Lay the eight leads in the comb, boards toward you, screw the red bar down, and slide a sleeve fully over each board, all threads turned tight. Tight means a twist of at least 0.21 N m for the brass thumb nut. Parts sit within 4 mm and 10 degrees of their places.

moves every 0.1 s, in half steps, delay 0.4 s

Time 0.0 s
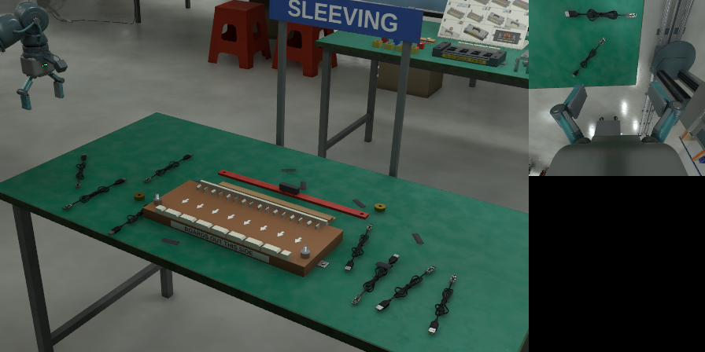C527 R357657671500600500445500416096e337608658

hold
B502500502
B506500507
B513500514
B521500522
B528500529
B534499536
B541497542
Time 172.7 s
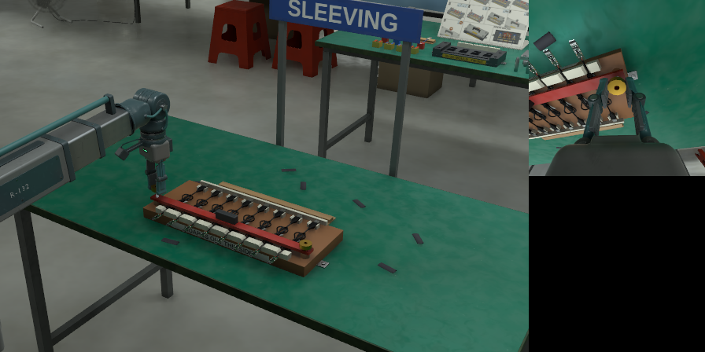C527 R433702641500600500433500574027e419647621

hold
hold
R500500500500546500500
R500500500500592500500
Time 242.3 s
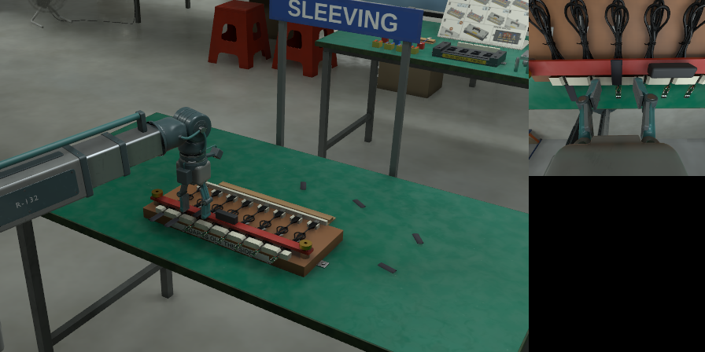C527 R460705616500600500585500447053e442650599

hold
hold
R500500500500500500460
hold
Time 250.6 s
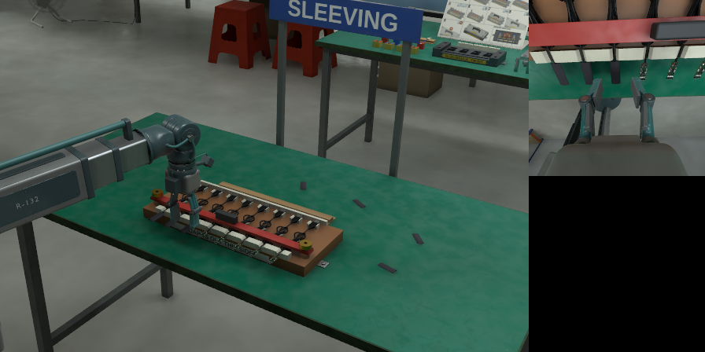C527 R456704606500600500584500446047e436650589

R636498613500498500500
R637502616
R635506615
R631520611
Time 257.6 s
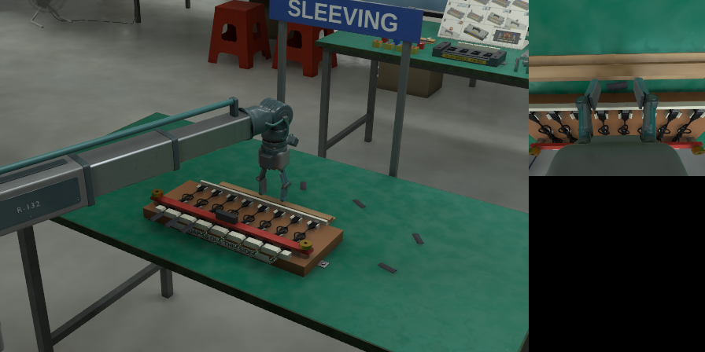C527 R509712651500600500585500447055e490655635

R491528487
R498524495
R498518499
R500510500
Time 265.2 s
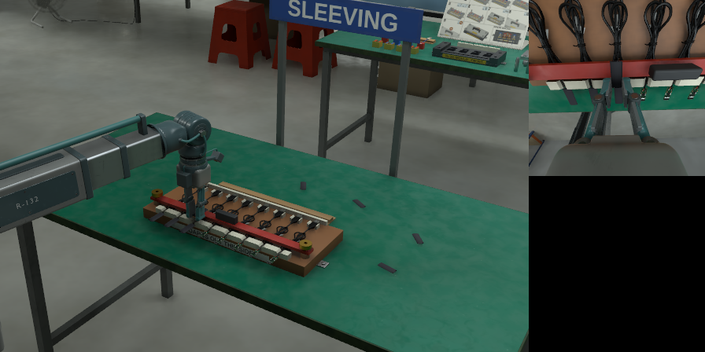C527 R460707616500600500584500445016e442652599

R494494444
R491498413
R487502385
R486508378
R487518385
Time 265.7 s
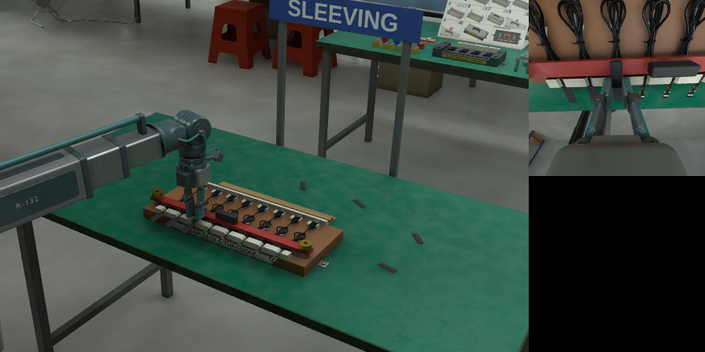C527 R460706614500600500584500445016e441651598

R492526416
R495530451
R499526479
R501518494
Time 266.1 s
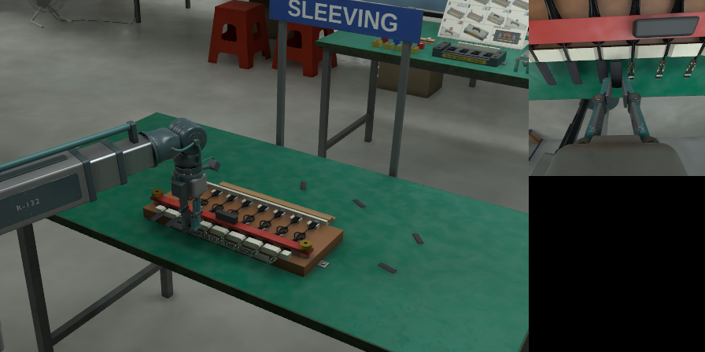C527 R459706599500600500584500445016e439651584

R501508498
hold
hold
hold
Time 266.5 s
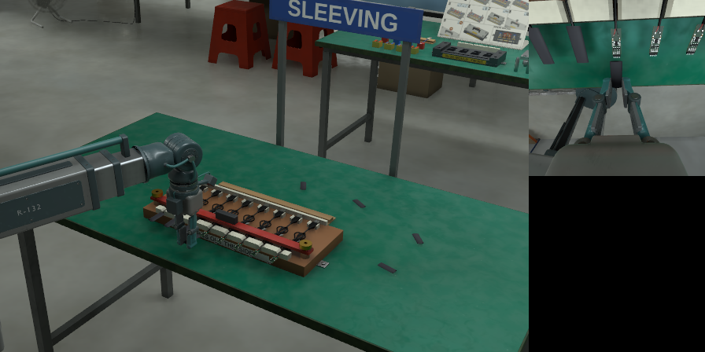C527 R457710588500600500584500445016e437654574

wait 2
R501500503
R505500504497500501500
R505500507
R507500508
R506500510
R506500510
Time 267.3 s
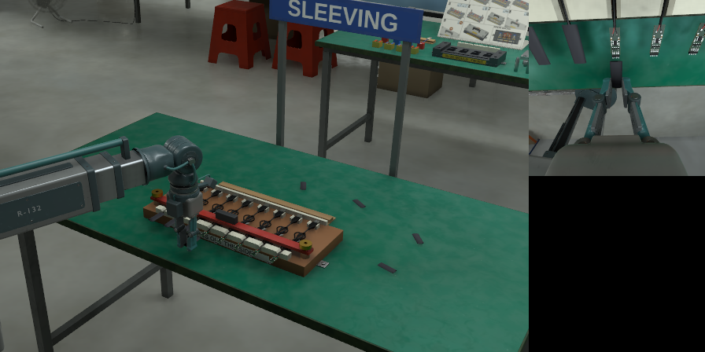C527 R458711588500600500584500445016e437655574

hold
hold
hold
hold
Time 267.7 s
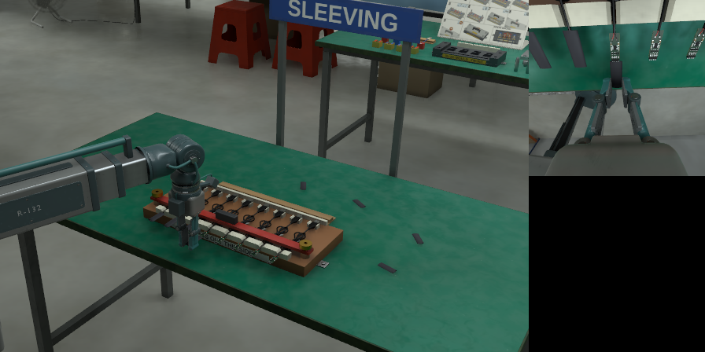C527 R459711589500600499584500445016e438655576

R505500507
R509500513
R514500522
R516500526
R518500527
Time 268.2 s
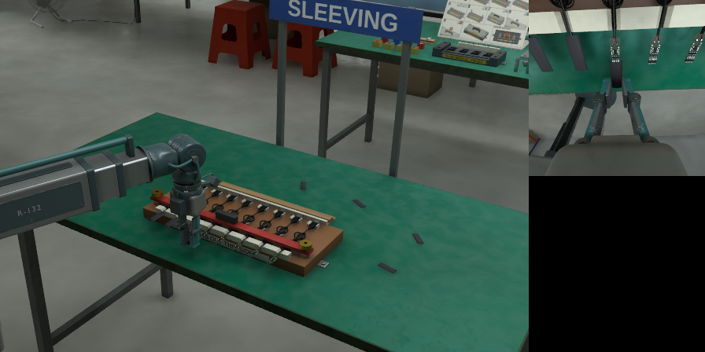C527 R459711590500600499584500445016e439655577

R518500527499500502500
R514500520
R510500516
hold
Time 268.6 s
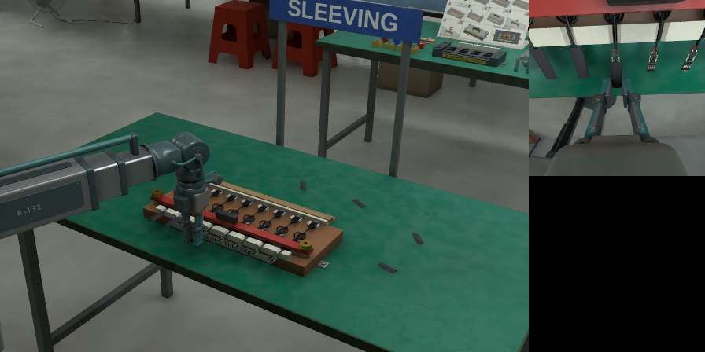C527 R461711593500600499584499445016e440655579

R503500504
hold
hold
R500500500500500500531
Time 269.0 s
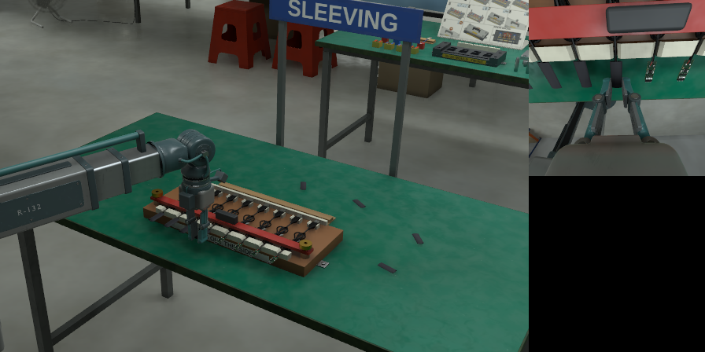C527 R463711597499600498584500445016e443655583

hold
hold
hold
hold
hold
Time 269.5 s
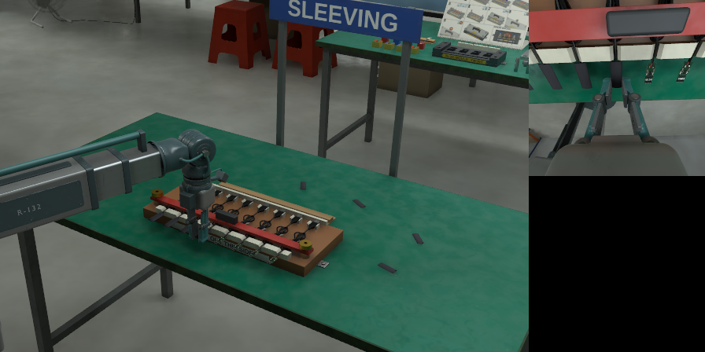C527 R464711597499600498584500445016e444655583

R500496500
R500478500
R502458501
R508442511500504500500
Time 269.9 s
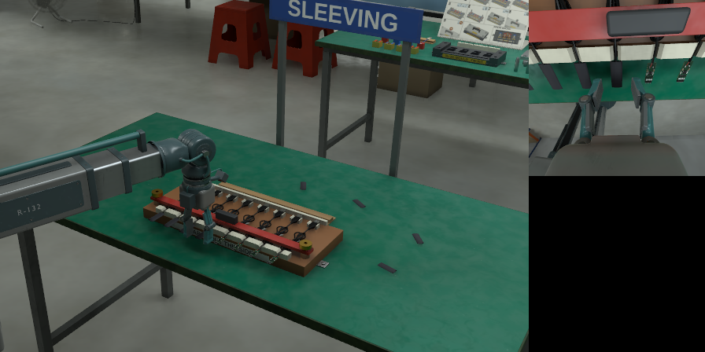C527 R464711597499600498584500445047e444655583

R521438526500510500500
R542448552500518500500
R563462580500528500500
R584478606500536500500
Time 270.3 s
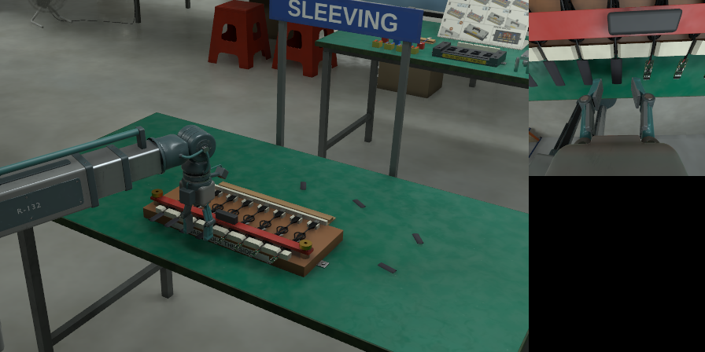C527 R464708597499600498584500445047e444653583

R597490621501542498500
R604496629501546498500
R605498631501548498500
R606500634503548499500
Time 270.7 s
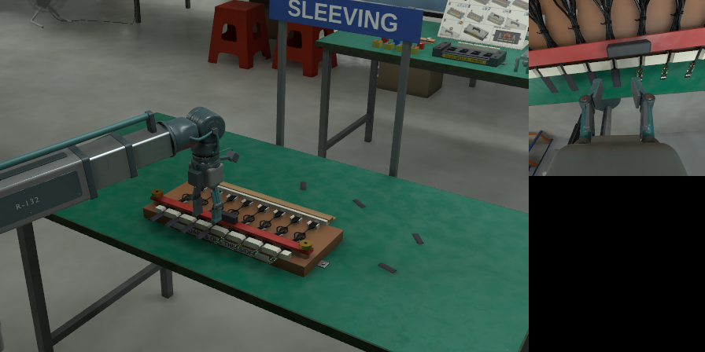C527 R470700605499600498578500437047e449646589

R606500634503548499500
R607500632503548499500
R607500632501548498500
R606500634501546498500
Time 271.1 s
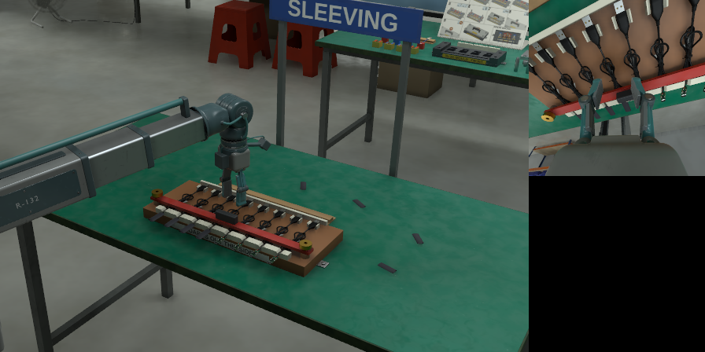C527 R486699625499600499560499420047e465644608

R606500634501546498500
R607502632501546498500
R606506630500548500500
R599522624500546500500
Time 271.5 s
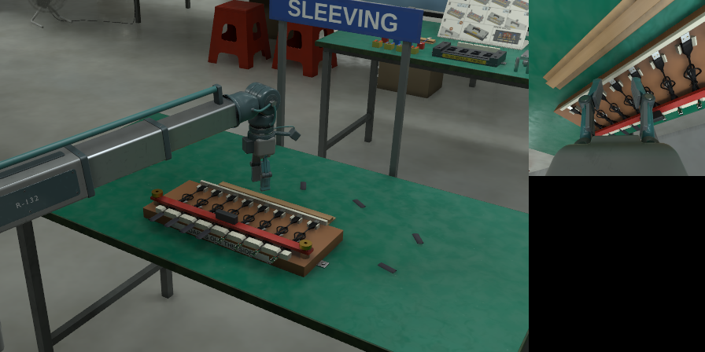C527 R503699646499600499537500407047e482644628

R590542615503542499500
R571572591503532499500
R551590565501522498500
R529576536
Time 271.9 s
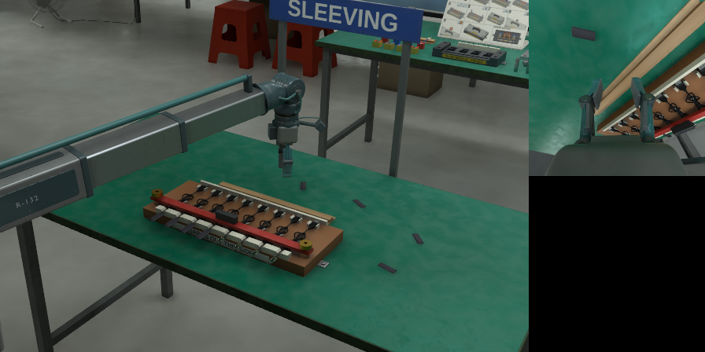C527 R519699667500600499512499401047e499644648

hold
hold
hold
hold
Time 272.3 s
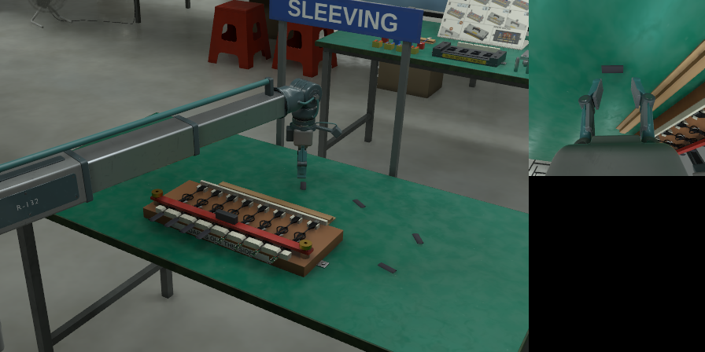C527 R530710681500600500495500400047e512652664

hold
hold
R500512500500500500506
R500524500
R500532500
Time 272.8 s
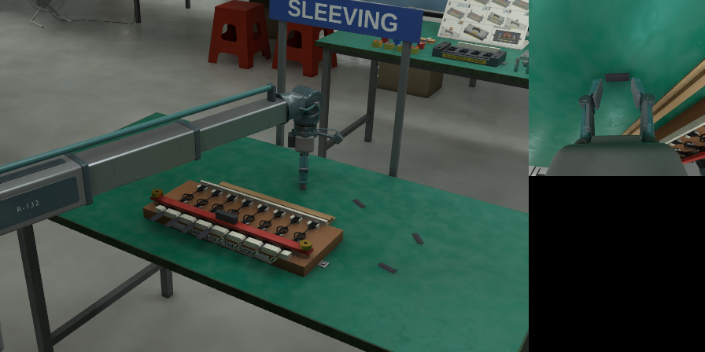C527 R531714683500600500494500400047e513657666

R500532500
R500522500
hold
R500504500
hold
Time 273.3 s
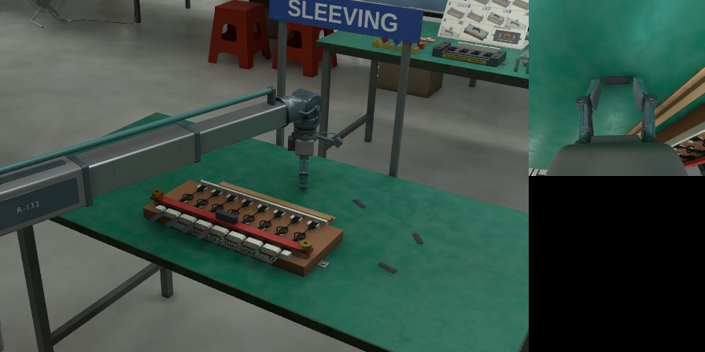C527 R531717683500600500494500400053e513659666

hold
R500500500500502500488
hold
hold
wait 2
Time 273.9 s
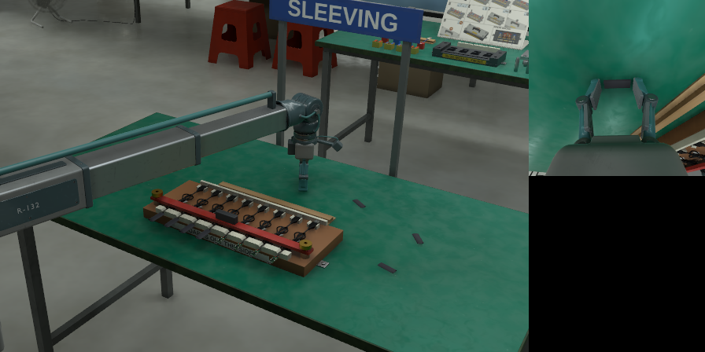C527 R531719683500600500494500400053e513662666

hold
R500496500500500500496
R500488500
R497474492
R489458477500504500500
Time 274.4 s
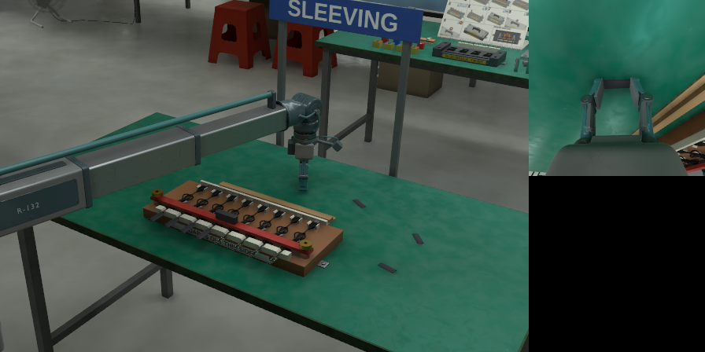C527 R531719683500600500493500400043e513662666

R477446447500508500500
R460442409502516501500
R445444375502522501500
R435450350500526500500
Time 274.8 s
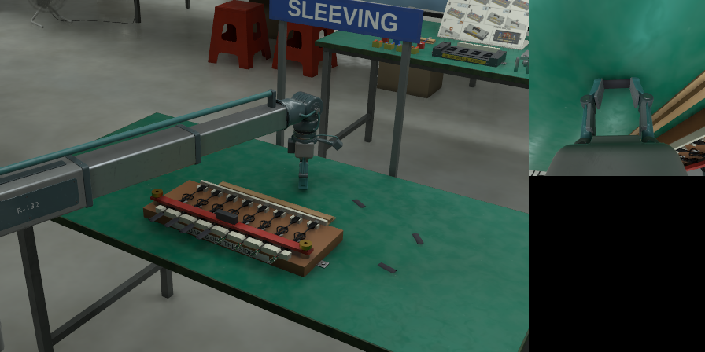C527 R531718683500600500493500400043e513661666

R430458339500528500500
R429466332500528500500
R426472332500530500500
R425478330499530502500
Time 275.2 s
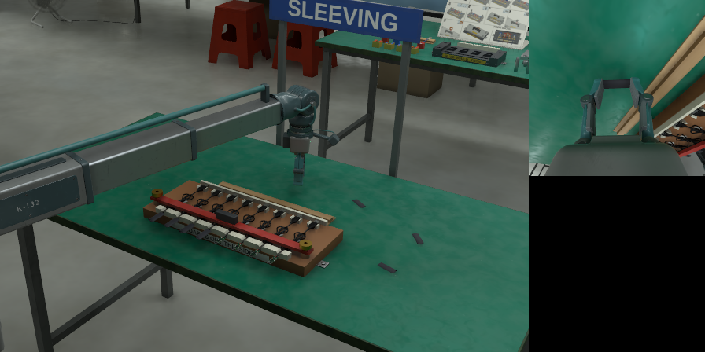C527 R527709671500600500486500401043e508653654

R424488332497530501500
R427496331497530501500
R427502335498528499500
R431508341500528500500
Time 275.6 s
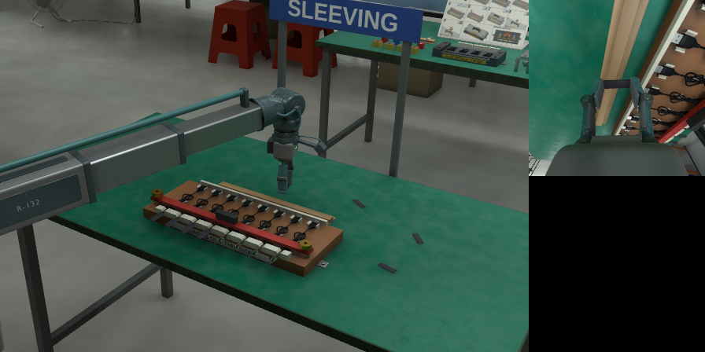C527 R516703645500600501471501404043e496648629

R440512364500524500500
R455516396499518502500
R473518433
R485520466499506502500
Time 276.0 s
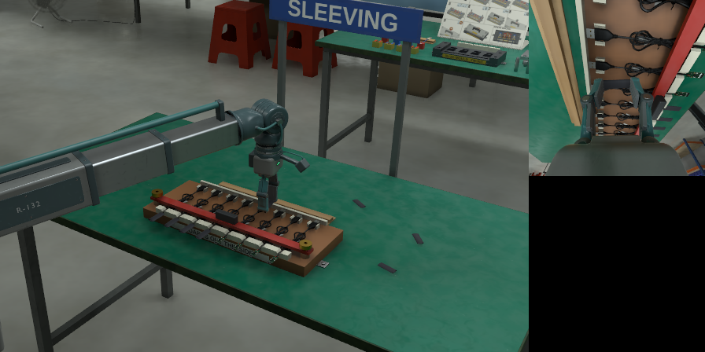C527 R504702619500600500456500410043e483647605

R494518486
hold
hold
R500502500
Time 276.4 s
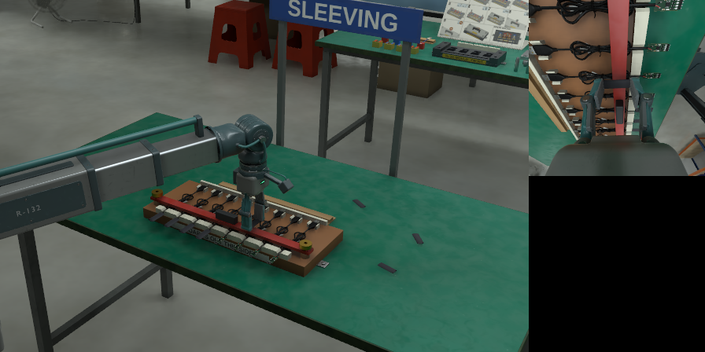C527 R496704600500600500446500416043e474649587

hold
hold
R500500500500500500510
R500500500500500500509
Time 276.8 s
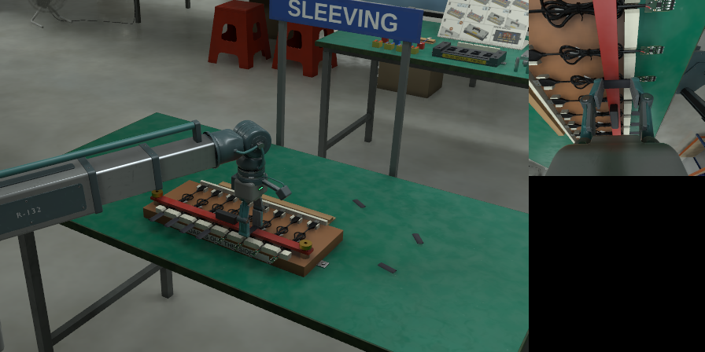C527 R495706598500600500445500416043e474650586

hold
hold
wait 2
R500496500500498500500
R500490500500494500500
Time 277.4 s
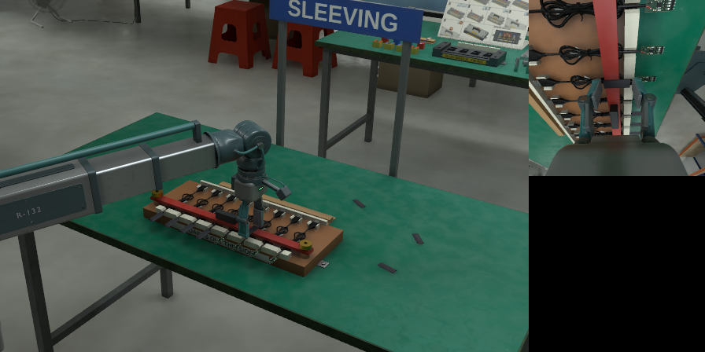C527 R495706598500600500445500416053e474651586

R499486497500480500500
R497488496500456500500
R496490494500424500500
R495492493501394498500
R494494490501372498500
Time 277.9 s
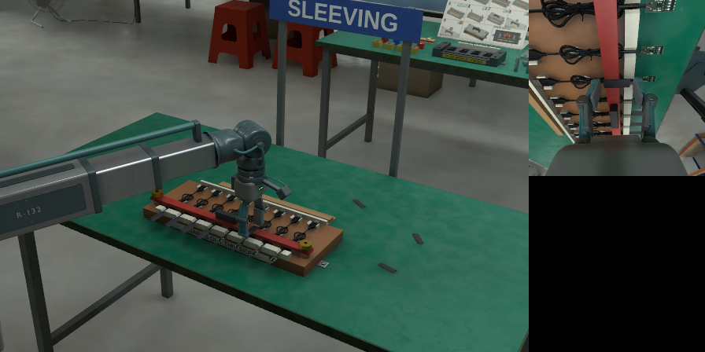C527 R495706598500600500446500416053e474650586

R492496489500360500500
R492500489498356499500
R492502489498360499500
R494504490500376500500
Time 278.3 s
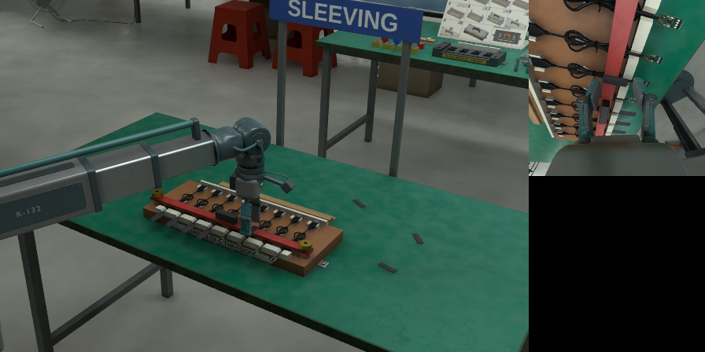C527 R495704597500600500476500403053e473649585

R495504491500400500500
R496510494500432500500
R497520496500462500500
R499522497
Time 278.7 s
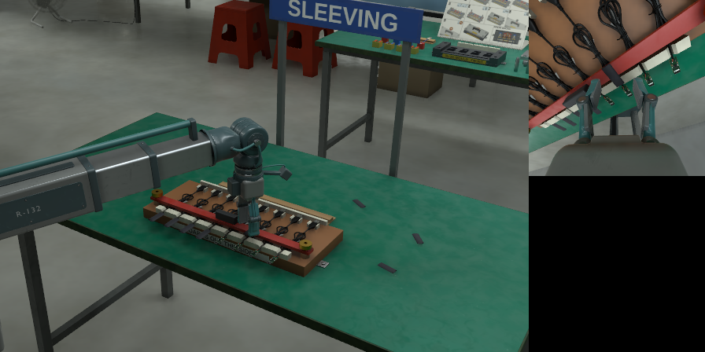C527 R494704596500600500549500413053e472648584

hold
R500508500
hold
hold
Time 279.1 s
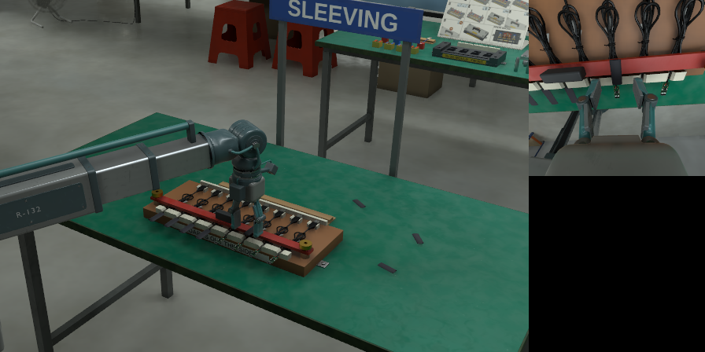C527 R493705595500600500582500443053e471649583

hold
hold
hold
R500500500500500500460
hold
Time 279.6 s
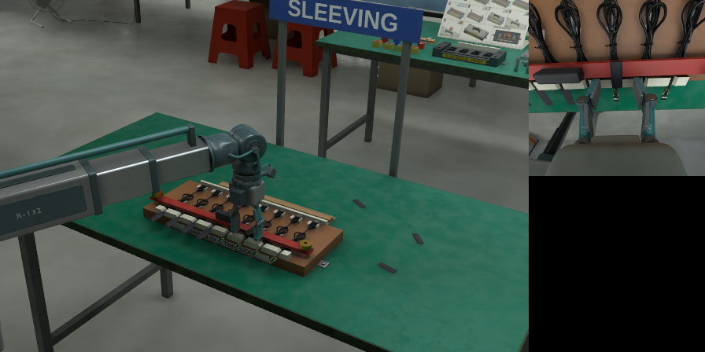C527 R493707595500600500584500445053e471651582

hold
hold
hold
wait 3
R496498498
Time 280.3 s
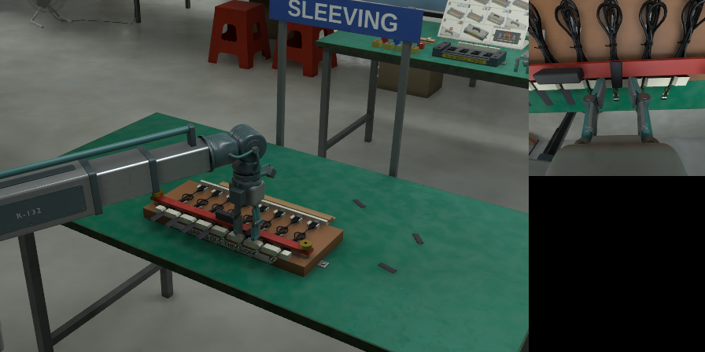C527 R493707595500600500584500445031e471651582

R489494495500500500496
R474492485
R449494473
R423498458
R398500445
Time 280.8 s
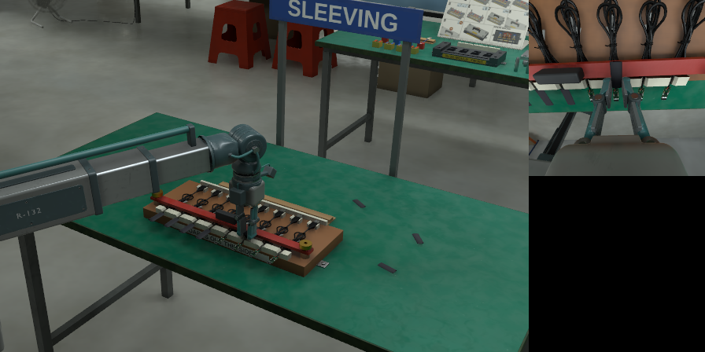C527 R493707595500600500584500445016e471651582

R390506442
R398516445
R424526460
R456532476
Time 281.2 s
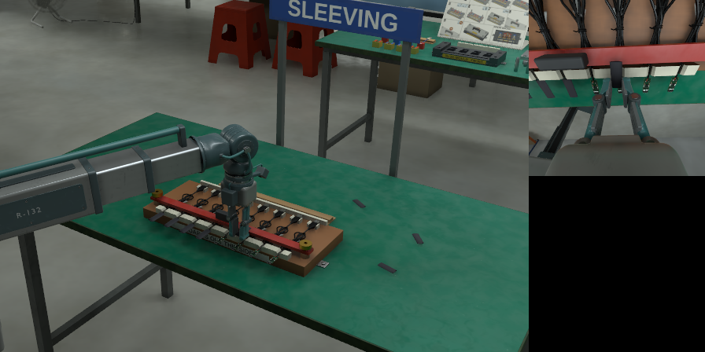C527 R487706591500600500584500445016e465650579

R480528490
hold
hold
hold
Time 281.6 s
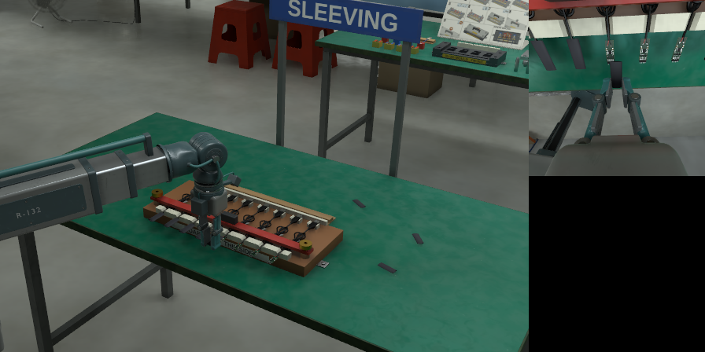C527 R471708582500600500584500445016e449652570

hold
hold
hold
hold
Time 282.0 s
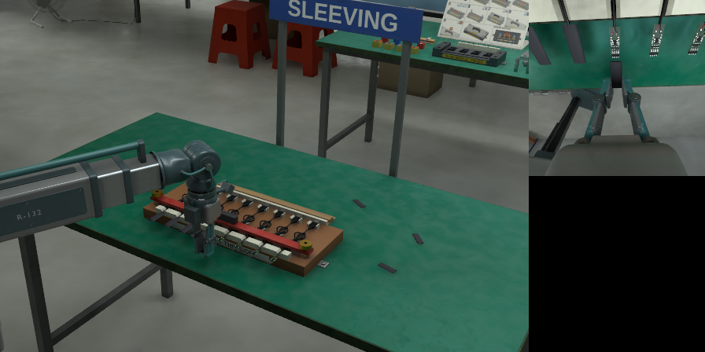C527 R468711581500600500584500445016e446655569

R504500506
R508500511
R511500514
R509500513
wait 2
R502500501
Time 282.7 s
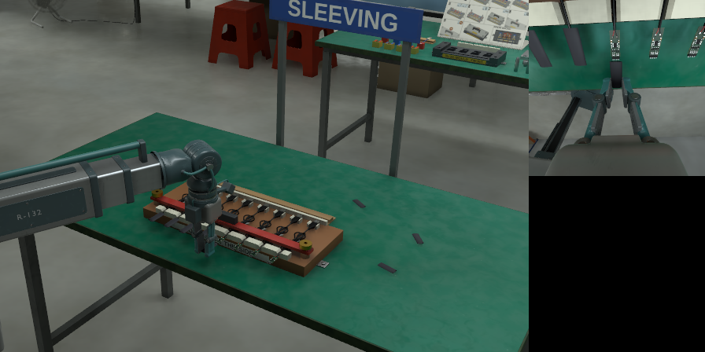C527 R469711582500600500584500445016e447655570

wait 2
R504500506
R509500513
R514500522
R518500527
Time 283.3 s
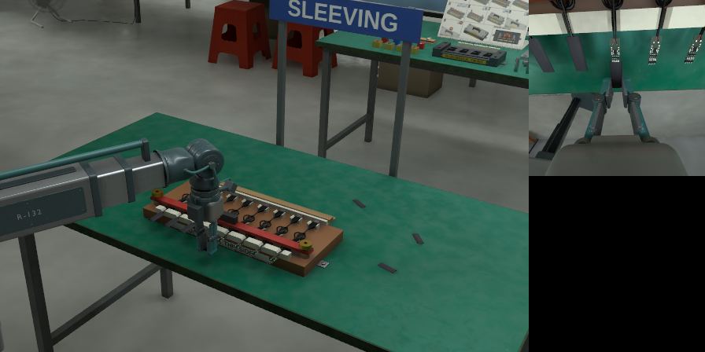C527 R470711584500600500584500445016e448655571

R518500527499500502500
R516500526
R514500520
R510500516
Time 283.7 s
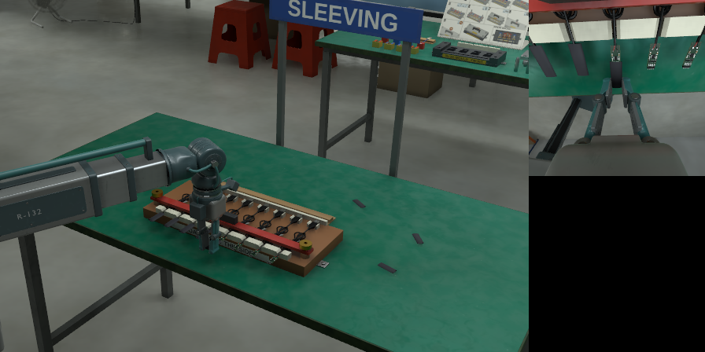C527 R471711586500600500584500445016e449655573

hold
hold
hold
hold
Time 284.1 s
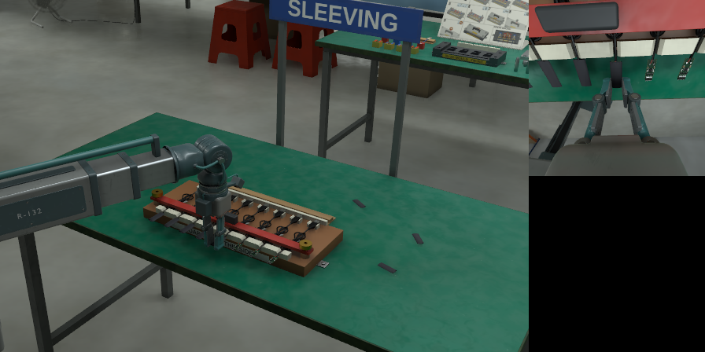C527 R474711589499600499584501445016e452655577

R500500500500500500531
hold
hold
hold
hold
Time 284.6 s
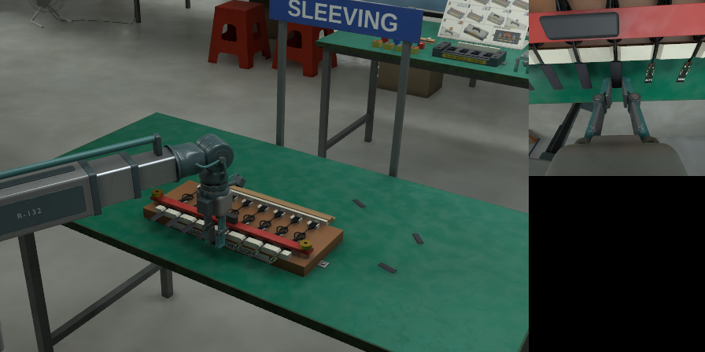C527 R474711590499600500584501445016e453655578

hold
R500488500
R500468500
R506448505
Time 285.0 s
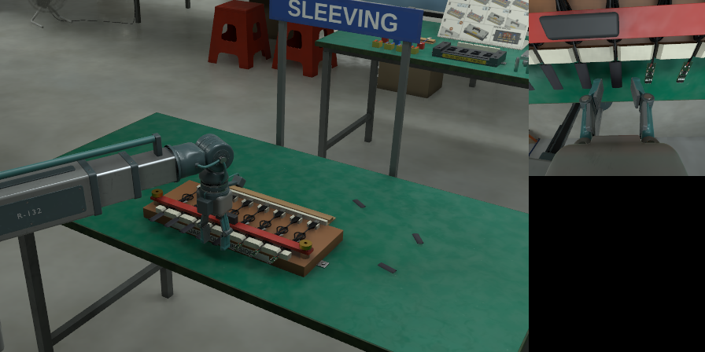C527 R474711590499600500584501445047e453655578

R520438514500504500500
R545442531501508498500
R576454553501514498500
R604470573504518497500
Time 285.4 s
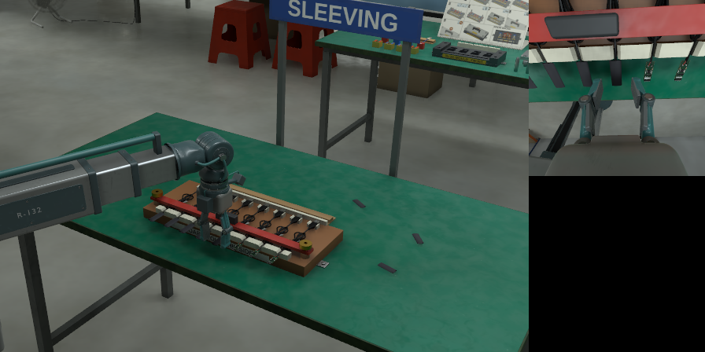C527 R474709590499600500584501445047e453654578

R628484589504522497500
R639494597504524495500
R645498600504524495500
R647500601504526495500
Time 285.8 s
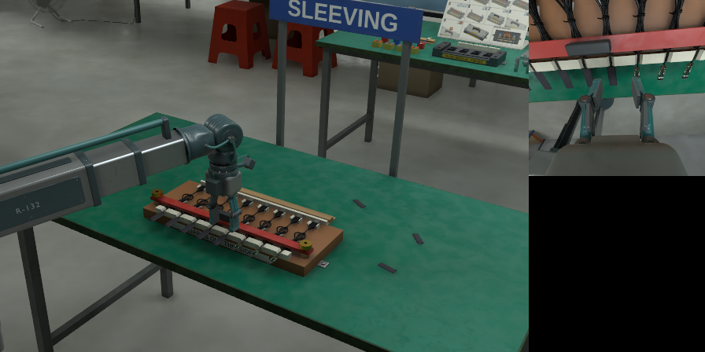C527 R481700595500600500581500441047e458646581

R648500602504526495500
R648500603504526495500
R646500602504526495500
R646500602505526494500
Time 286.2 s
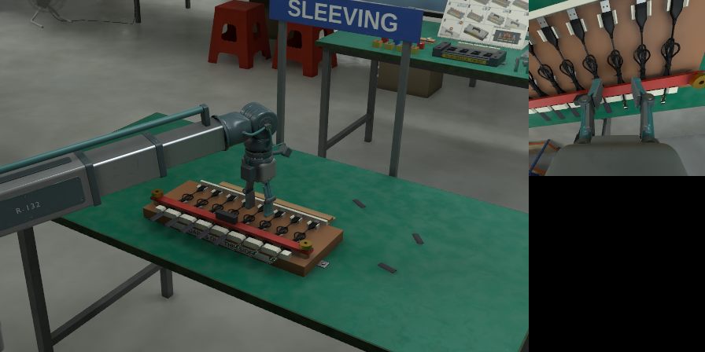C527 R503699611502600502573500432047e478644595

R647500601504526493500
R647500601504524493500
R648502602503524495500
R643512599504524495500
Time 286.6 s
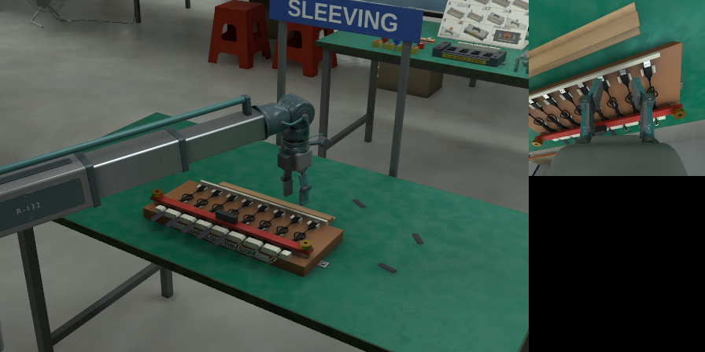C527 R526699627504600504562500422047e500644610

R636530595503524495500
R616556581503520495500
R587584563502516496500
R557586539
